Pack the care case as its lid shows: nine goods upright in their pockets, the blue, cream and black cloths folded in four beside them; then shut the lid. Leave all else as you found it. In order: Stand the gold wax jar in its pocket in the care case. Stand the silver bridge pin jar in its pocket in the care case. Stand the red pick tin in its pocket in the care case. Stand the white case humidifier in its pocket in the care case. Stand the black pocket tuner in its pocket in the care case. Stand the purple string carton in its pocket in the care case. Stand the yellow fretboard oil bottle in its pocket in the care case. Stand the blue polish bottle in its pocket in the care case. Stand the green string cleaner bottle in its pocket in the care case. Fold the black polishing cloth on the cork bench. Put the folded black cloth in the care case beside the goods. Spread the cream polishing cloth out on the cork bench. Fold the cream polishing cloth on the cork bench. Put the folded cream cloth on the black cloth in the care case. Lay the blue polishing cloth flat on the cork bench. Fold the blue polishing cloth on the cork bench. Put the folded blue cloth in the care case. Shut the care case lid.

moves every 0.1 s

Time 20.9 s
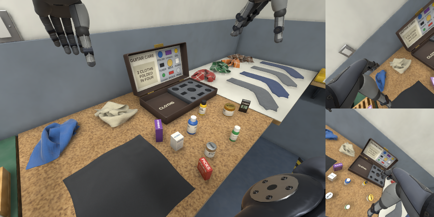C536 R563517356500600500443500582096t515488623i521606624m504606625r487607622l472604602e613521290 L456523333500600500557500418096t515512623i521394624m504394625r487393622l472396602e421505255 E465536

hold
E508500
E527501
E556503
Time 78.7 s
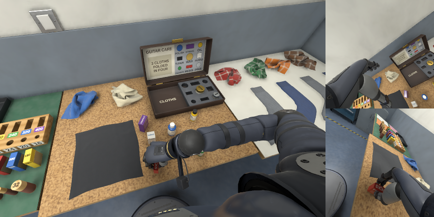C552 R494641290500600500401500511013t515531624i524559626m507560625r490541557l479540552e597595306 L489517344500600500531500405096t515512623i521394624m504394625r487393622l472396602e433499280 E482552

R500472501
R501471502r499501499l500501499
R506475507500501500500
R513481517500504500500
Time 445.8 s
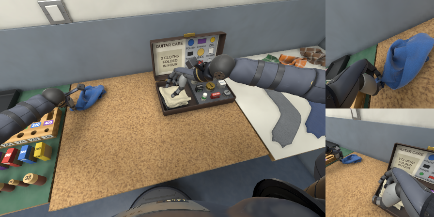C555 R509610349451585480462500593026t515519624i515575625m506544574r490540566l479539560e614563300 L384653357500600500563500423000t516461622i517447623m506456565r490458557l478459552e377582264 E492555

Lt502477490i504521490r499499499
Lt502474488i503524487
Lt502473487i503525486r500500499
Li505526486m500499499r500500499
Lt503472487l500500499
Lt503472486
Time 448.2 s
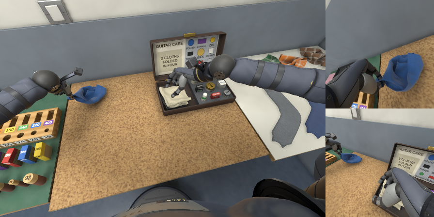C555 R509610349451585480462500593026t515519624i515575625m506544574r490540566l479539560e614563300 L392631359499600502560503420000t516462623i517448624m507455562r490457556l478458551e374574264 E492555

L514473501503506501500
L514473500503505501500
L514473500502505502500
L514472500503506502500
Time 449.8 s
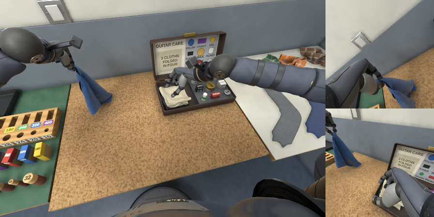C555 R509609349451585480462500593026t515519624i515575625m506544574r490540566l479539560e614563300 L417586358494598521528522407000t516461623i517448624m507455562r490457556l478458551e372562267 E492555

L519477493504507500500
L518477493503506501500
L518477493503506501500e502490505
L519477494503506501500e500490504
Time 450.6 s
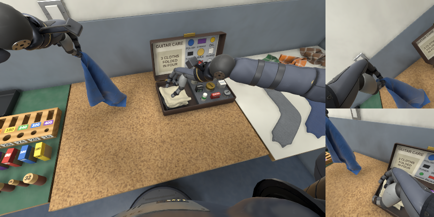C555 R509610349451585480462500593026t515519624i515575625m506544574r490540566l479539560e614562300 L434567352497595531510531406000t516461623i517447624m507455562r490457556l478458551e374556270 E492555

L525487490502507500500
L524487491502506500500
L520489492501506500500
L514493494500504500500
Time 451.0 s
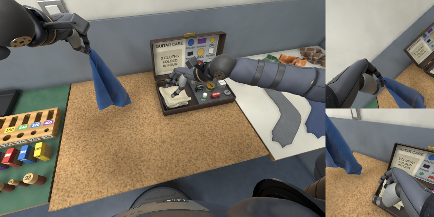C555 R509610349451585480462500593026t515519624i515575625m506544574r490540566l479539560e614562300 L444562348500594534501534406000t516461623i517447624m507455562r490457556l478458551e376554274 E492555

L507496497500502500500
hold
L500500500
hold
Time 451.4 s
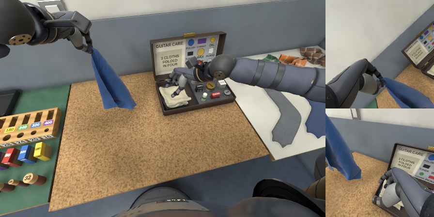C555 R509610349451585480462500593026t515519624i515575625m506544574r490540566l479539560e614562300 L446561347501594534499534406000t516461623i517447624m507455562r490457556l478458551e377554275 E492555

hold
hold
hold
hold
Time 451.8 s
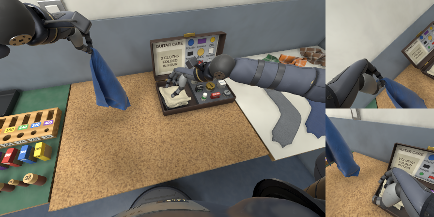C555 R509610349451585480462500593026t515519624i515575625m506544574r490540566l479539560e614562300 L446561347501594534499534406000t516461623i517447624m507455562r490457556l478458551e377554275 E492555

hold
hold
hold
hold
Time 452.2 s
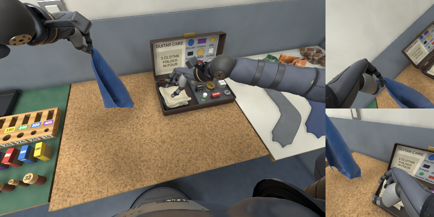C555 R509610349451585480462500593026t515519624i515575625m506544574r490540566l479539560e614562300 L446561347501594534499534406000t516461623i517447624m507455562r490457556l478458551e377554275 E492555

hold
hold
hold
hold
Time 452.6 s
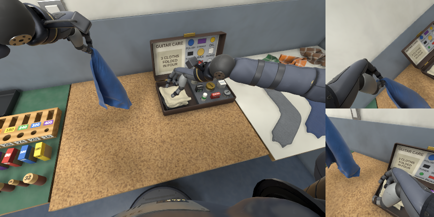C555 R509610349451585480462500593026t515519624i515575625m506544574r490540566l479539560e614562300 L446561347501594534499534406000t516461623i517447624m507455562r490457556l478458551e377554275 E492555

hold
hold
hold
hold
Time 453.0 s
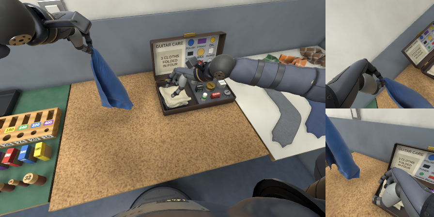C555 R509610349451585480462500593026t515519624i515575625m506544574r490540566l479539560e614562300 L446561347501594534499534406000t516461623i517447624m507455562r490457556l478458551e377554275 E492555

hold
hold
hold
hold
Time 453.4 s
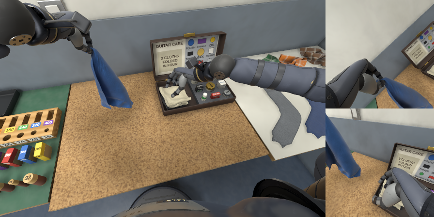C555 R509610349451585480462500593026t515519624i515575625m506544574r490540566l479539560e614562300 L446561347501594534499534406000t516461623i517447624m507455562r490457556l478458551e377554275 E492555

hold
hold
hold
hold
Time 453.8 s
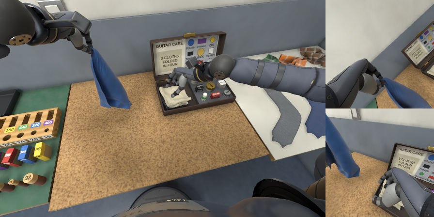C555 R509610349451585480462500593026t515519624i515575625m506544574r490540566l479539560e614562300 L446561347501594534499534406000t516461623i517447624m507455562r490457556l478458551e377554275 E492555

hold
hold
hold
hold
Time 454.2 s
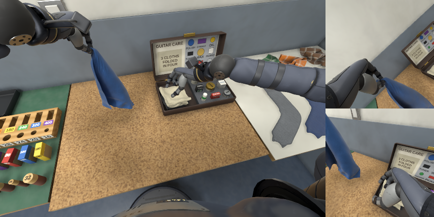C555 R509610349451585480462500593026t515519624i515575625m506544574r490540566l479539560e614562300 L446561347501594534499534406000t516461623i517447624m507455562r490457556l478458551e377554275 E492555

hold
hold
hold
hold
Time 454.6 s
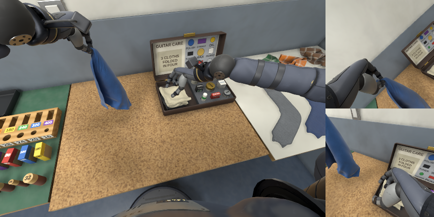C555 R509610349451585480462500593026t515519624i515575625m506544574r490540566l479539560e614562300 L446561347501594534499534406000t516461623i517447624m507455562r490457556l478458551e377554275 E492555

hold
hold
hold
hold
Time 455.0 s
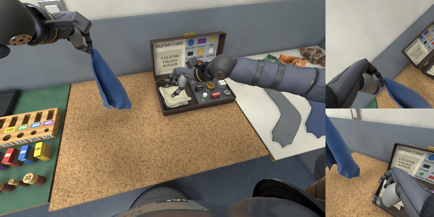C555 R509610349451585480462500593026t515519624i515575625m506544574r490540566l479539560e614562300 L446561347501594534499534406000t516461623i517447624m507455562r490457556l478458551e377554275 E492555

hold
hold
hold
R496500496500503502500
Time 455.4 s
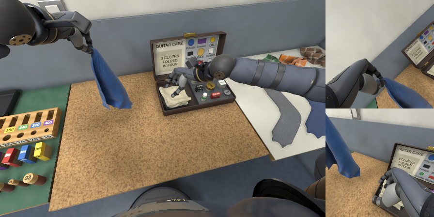C555 R509610349451585480462500593026t515519624i515575625m506544574r490540566l479539560e614562300 L446561347501594534499534406000t516461623i517447624m507455562r490457556l478458551e377554275 E492555

R491499491500506504500i500499500
R486498486499509506500
R482498482498511508500t500501500
R481498480498513509500
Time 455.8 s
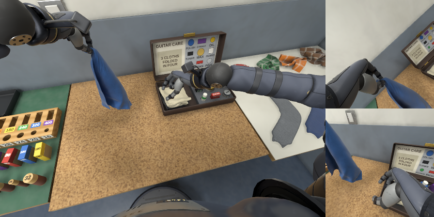C555 R503609344442580485474499596025t515519624i515575625m506544574r490540566l479539560e614567299 L446561347501594534499534406000t516461623i517447624m507455562r490457556l478458551e377554275 E492555

R480498480498513509500i500499500
R480498481499513509500
R480498481499513510500
R480497480498513510500t500501500e483526502
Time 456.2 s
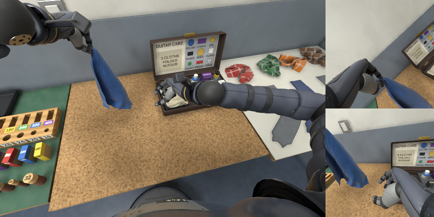C555 R494608336430571496493498600024t515520624i515574625m506544574r490540566l479539560e610578299 L446561347501594534499534406000t516461623i517447624m507455562r490457556l478458551e377554275 E492555

R479497481498513509500
R477499486500511508500
R475501491501510507500i500499500
R473501494501509506500
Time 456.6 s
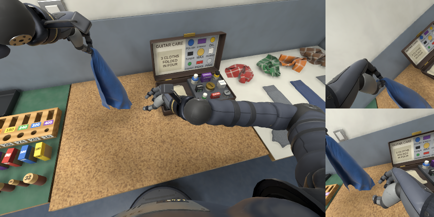C555 R485607331422562508510499600023t515520624i515574625m506544574r490540566l479539560e599590300 L446561347501594534499534406000t516461623i517447624m507455562r490457556l478458551e377554275 E492555

R472501495501509505500e463526506
R472502494501509505500e461524504
R473502494501509505500e461523501
R473501494502510505500t500501500e460522499
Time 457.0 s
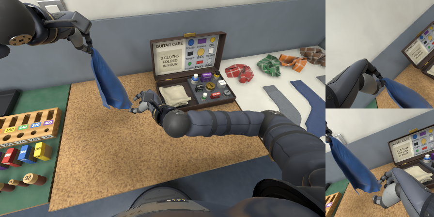C555 R473607329419556519523499597023t515520624i515573625m506544574r490540566l479539560e583601302 L446561347501594534499534406000t516461623i517447624m507455562r490457556l478458551e377554275 E492555

R473502494502510505500e459521497
R472502494501509506500e460519494
R472502495501508505500e462516493
R474505499501506503500i500499500e467511495
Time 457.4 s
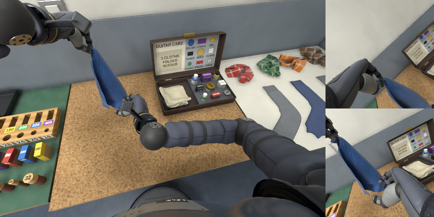C555 R461608327419549531536500593022t515521624i515573625m506544574r490540566l479539560e566609300 L446561347501594534499534406000t516461623i517447624m507455562r490457556l478458551e377554275 E492555

R476509504501504502500e474506497
R477511508e480503499
R478512508e483501499
R483510507e486501500
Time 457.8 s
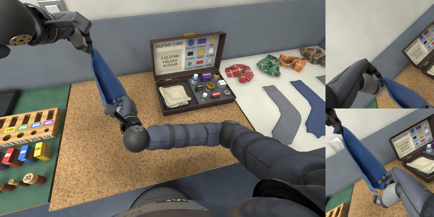C555 R451612330419547535539499592022t515521624i515573625m506544574r490540566l479539560e556611299 L446561347501594534499534406000t516461623i517447624m507455562r490457556l478458551e377554275 E492555

R488507505
R494504503
R498501501
hold
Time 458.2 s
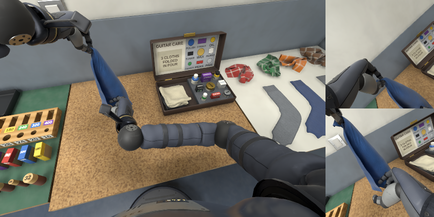C555 R447614331419547535539499592022t515521624i515573625m506544574r490540566l479539560e554611299 L446561347501594534499534406000t516461623i517447624m507455562r490457556l478458551e377554275 E492555

hold
hold
hold
hold
Rt500504500i500497500
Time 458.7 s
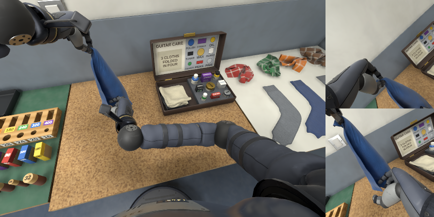C555 R447614331419547535539499592022t515521624i515572625m506544574r490540566l479539560e554611299 L446561347501594534499534406000t516461623i517447624m507455562r490457556l478458551e377554275 E492555

R500500500t501515497i501486497m500500498r500500498l500500498
Rt500505499i500495499m500500499r499500500l500500499
Rt501514496i501486496m500500498r500500498l500500498
Rt499498502i499502502m500500501r500500501l500500501
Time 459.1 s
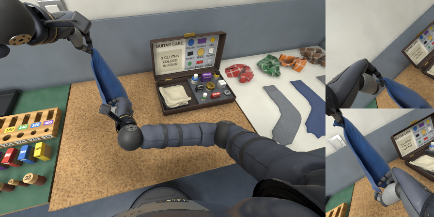C555 R447614331419547535539499592003t516534622i516560623m506544573r490540565l478539558e554611299 L446561347501594534499534406000t516461623i517447624m507455562r490457556l478458551e377554275 E492555

R499500500t500503500i500497500m500500501r501500500l501500500
Rt501513496i502487496m500500498r500500498l501501498
Rt500496501i500503501m500500501r500500501l500500501
Rt500494502i499507502
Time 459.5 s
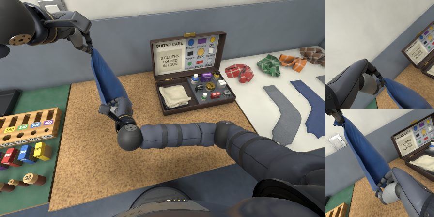C555 R447614331419547535539499592000t516536623i516558624m506544573r490540565l479539558e553611299 L446561347501594534499534406000t516461623i517447624m507455562r490457556l478458551e377554275 E492555

Rt500495502i499505502
Rt501509497i501491497m500500498r500500498l500500498
R500500501t500504499i500497499m500500499r499500500l501500500
Rt500509498i501493498m500500498r500500498l501501498
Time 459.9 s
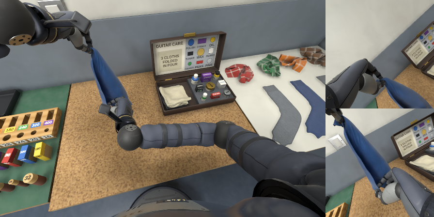C555 R447614332419547535539499592000t516537622i516557623m506544573r490540565l479539559e553611299 L446561347501594534499534406000t516461623i517447624m507455562r490457556l478458551e377554275 E492555

Rt499498502i499503502m500500502r500500501l500500501
Rr500500501l500500501
Rt500500501i500500501m500500501
Rt502515495i503485495m500500497r500500498l500500498
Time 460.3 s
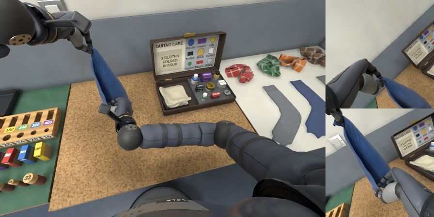C555 R447614332419547535539499592000t515538624i516557625m506544574r490540566l479539559e553611299 L446561347501594534499534406000t516461623i517447624m507455562r490457556l478458551e377554275 E492555

R499499500t500503501i500497501m499500500r500500501l501500500
Rt499497501i499503501m500500501r500500501l500500501
Rt500511496i501490496m500500501r500501500l501500500
Rt503525489i505476488m500500497r500500497l500500498
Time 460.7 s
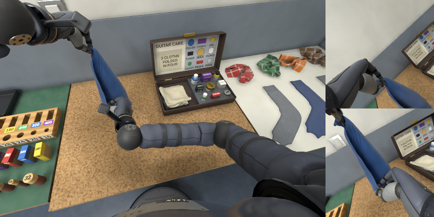C555 R447614332419547535539499592000t515540624i516555625m506544574r490541565l479539559e553611299 L446561347501594534499534406000t516461623i517447624m507455562r490457556l478458551e377554275 E492555

Rt504532484i506470483
Ri506470484m500500497r500500497l501500497
R500500500m500500497r500500497
Rm500500497r500500497l501501498
Ri506470483m500500497r500500497l500500498
R500500500m500500497l500500498
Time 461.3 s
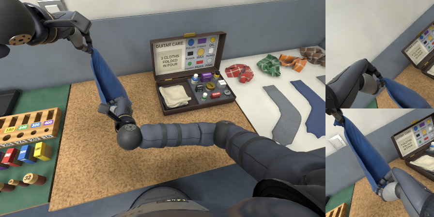C555 R447614332419547535539499592000t516541624i517554625m506544568r490540561l479540555e553611299 L446561347501594534499534406000t516461623i517447624m507455562r490457556l478458551e377554275 E492555

Rm500500497r500501497l500500498
Rm500500497l500501498
Rm500500497
Rm500501498r499501498l500501499
R500500500m500501498l500501499
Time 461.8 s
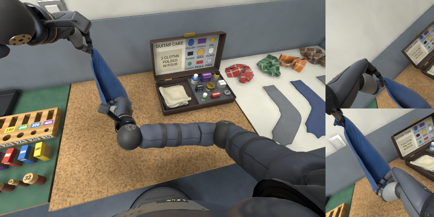C555 R447614332419547535539499592000t516541624i517554625m506545563r490541557l478541552e553611299 L446561347501594534499534406000t516461623i517447624m507455562r490457556l478458551e377554275 E492555

Rr500501499
Rr500502499l500501499
R503499500500498499500 L499500499
R508497501500496497500 L497502499
R516493503500493494500 L495504499500501500500
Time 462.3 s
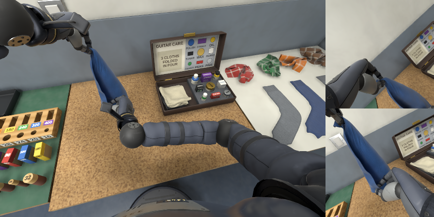C555 R449613332419550531535498594000t516541624i517554625m506545563r490543556l478542551e555610300 L445562347501594534499534406000t516461623i517447624m507455562r490457556l478458551e376554274 E492555

R522491504499490492500e529483515 L492505499499502500500
R525490505499489491500e533478516 L491506499
R526490505500489491500e534476515 L490506499498501500500
R525491504500488490500 L490507498
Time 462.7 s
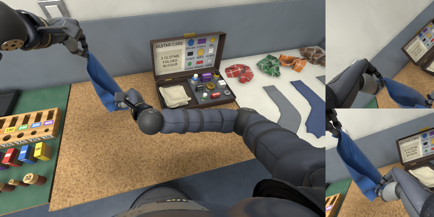C555 R459610333422560519520495598000t516541624i517554625m506545563r490543556l478542551e568602306 L441564346501595532497532405000t516461623i517447624m507455562r490457556l478458551e374555270 E492555

R525491504499488490500 L490506498499501500500
R523487506500489489500 L491506498499502500500
R520484509502491488500 L492506499498502500500
R517482511503492487500 L493506499498502501500
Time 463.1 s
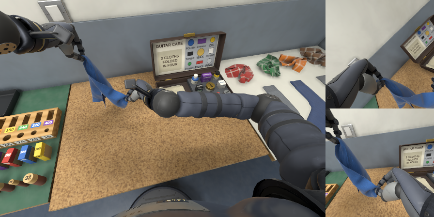C555 R469605336432572508504492600000t516541624i517554625m506545563r490543556l478542551e579590311 L437567346502595530494530405000t516461623i517447624m507455562r490457556l478458551e371556266 E492555

R516482511503492487500e513466513 L494506499498501500500
R517481511503492487500 L494507499498501500500
R517482511504493486500 L494506499498502500500
R517482511504493486500 L494506498498502500500
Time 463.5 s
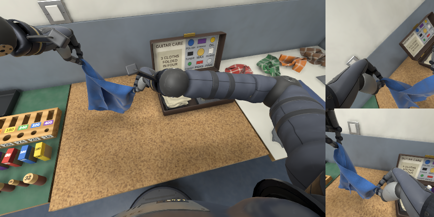C555 R476598340444583506492488599000t516541624i516554625m506545563r490543556l478542551e584577315 L435570345502596527492527404000t516461623i517447624m507455562r490457556l478458551e370557263 E492555

R516481511503492487500 L493506498498501500500
R515480511504493487500 L493506499498501500500
R513480510505494486500 L495506499498502500500
R510479510506494485500e497469507 L496506499498502500500
